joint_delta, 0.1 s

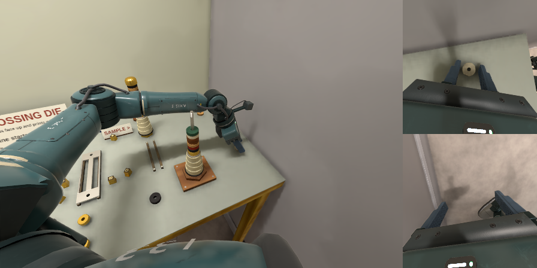R joints 2 20 -131 18 16 3 -123, -32 -372 320, -19 -5 -98, -81 58 13, 110. L joints 79 32 -91 84 -89 54 -19, 552 51 844, 18 -47 -87, -93 -37 0, 42. Torso joints 341. Base. Head 21 42. Camera 107 30 1275, 69 27 -67, 36 -93 0

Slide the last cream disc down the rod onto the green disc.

R500500500499500500500500 L495499498500493494501500 B500500500 E500499
